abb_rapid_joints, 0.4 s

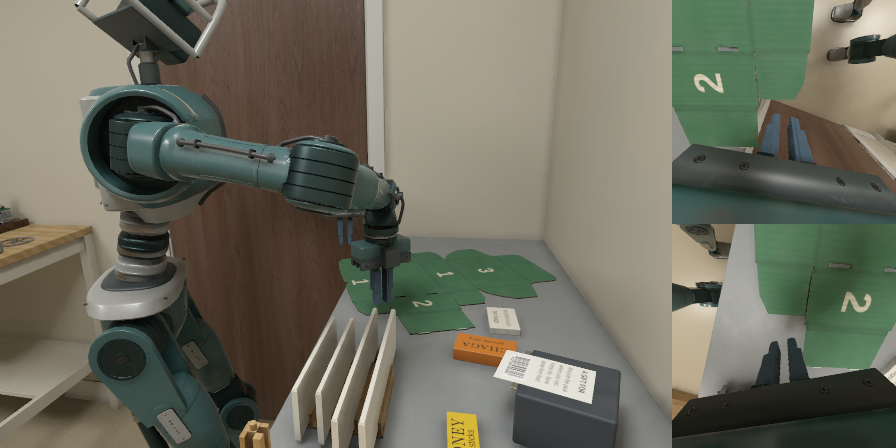R joints 82 40 -102 101 80 -75 -41, 444 -164 55, 0 -1 -100, 97 25 0, 12. L joints 53 48 -63 100 66 -92 -59, 453 243 54, 0 -1 -100, -96 27 0, 12. Torso joints 449. Base. Camera 219 -963 434, 16 95 -26, 98 -18 -4
T_ROB_R: MoveAbsJ [82.0,39.8,-101.9,101.5,80.1,-75.0,-40.7], vmax, fine, tool0;
T_ROB_R: g_MoveTo 11.8;
T_ROB_L: MoveAbsJ [53.0,48.0,-62.9,100.3,66.5,-92.0,-59.4], vmax, fine, tool0;
T_ROB_L: g_MoveTo 12.4;
Set_torso [449.1];
Set_base [0.0,0.0,0.0];

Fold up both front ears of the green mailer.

T_ROB_R: MoveAbsJ [79.8,35.3,-105.0,96.9,78.4,-72.8,-38.2], vmax, fine, tool0;
T_ROB_L: MoveAbsJ [52.1,44.5,-65.5,93.9,63.0,-89.7,-63.4], vmax, fine, tool0;
Set_torso [446.5];
